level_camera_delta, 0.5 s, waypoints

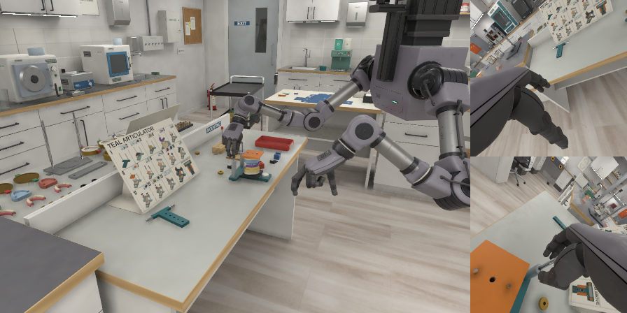R -3 518 1331, -5 100 -2, -41 -4 -91, 30, tips 14 24 124, 22 68 125, 5 70 125, -12 42 58, -28 39 52. L 234 436 822, 0 100 0, 100 0 -9, 96, tips 15 10 124, 26 -103 125, 5 -104 125, -11 -40 66, -27 -37 59. Base. Camera 650, 0 37 93, 100 0 0

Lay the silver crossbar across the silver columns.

R508432556498514498512t501494500i501507500m500506501r500498507l500498506 L500500500t500500500i500500500m500500500r500500500l500500500 B500500500
